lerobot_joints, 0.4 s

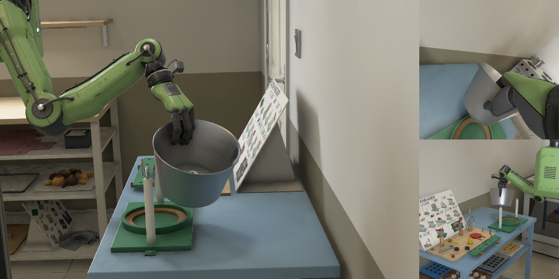R joints 19 32 105 -105 56, 510 -408 219, 0 1 -100, 48 -88 -1, 0, tips 18 46 123, 22 57 125, 10 55 125, -12 56 121. Torso joints 806. Base. Camera 445 -1845 571, 9 97 -24, 99 -10 -3
{"j1.pos": 19.3, "j2.pos": 31.5, "j3.pos": 105.1, "j4.pos": -104.8, "j5.pos": 55.9, "grip.pos": 0, "thumb_x.pos": 18.4, "thumb_y.pos": 45.6, "thumb_z.pos": 122.6, "index_x.pos": 21.7, "index_y.pos": 56.8, "index_z.pos": 125.4, "middle_x.pos": 9.7, "middle_y.pos": 55.5, "middle_z.pos": 124.5, "ring_x.pos": -12.5, "ring_y.pos": 55.9, "ring_z.pos": 121.0, "t1.pos": 806.2, "forward.pos": 0.0, "left.pos": 0.0, "turn_left.pos": 0.0}

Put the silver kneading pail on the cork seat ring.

{"j1.pos": 5.3, "j2.pos": 32.7, "j3.pos": 123.5, "j4.pos": -110.6, "j5.pos": 62.7, "grip.pos": 0, "thumb_x.pos": 21.5, "thumb_y.pos": 88.7, "thumb_z.pos": 90.6, "index_x.pos": 18.7, "index_y.pos": 25.7, "index_z.pos": 107.5, "middle_x.pos": 5.0, "middle_y.pos": 40.3, "middle_z.pos": 116.1, "ring_x.pos": -11.8, "ring_y.pos": 49.8, "ring_z.pos": 118.3, "t1.pos": 806.4, "forward.pos": -0.1, "left.pos": 0.0, "turn_left.pos": 0.0}
